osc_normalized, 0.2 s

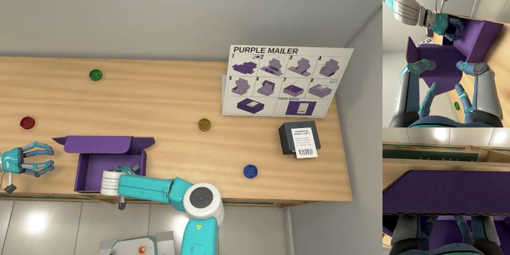R 470 -128 841, 24 -3 -97, 77 61 17, 44, tips 0 -29 123, 29 0 124, 0 28 123, -28 0 123. L 538 96 990, 7 -92 -40, -76 21 -61, 49, tips 0 35 123, 35 0 123, 0 -28 122, -36 0 123. Base. Camera 275 -328 1845, 33 -5 -94, -14 -99 1

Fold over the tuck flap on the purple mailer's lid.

[0.000, 0.000, 0.000, 0.000, 0.000, 0.000, 0.17, 0.000, 0.007, -0.004, 0.000, 0.000, 0.000, 0.000, 0.000, 0.000, 0.000, 0.000, 0.000, 0.023, 0.057, -0.094, 0.209, 0.266, 0.132, 0.04, 0.000, 0.009, -0.003, 0.005, 0.000, 0.000, 0.000, -0.015, -0.002, -0.011, 0.000, 0.005, 0.000, 0.000, 0.000]
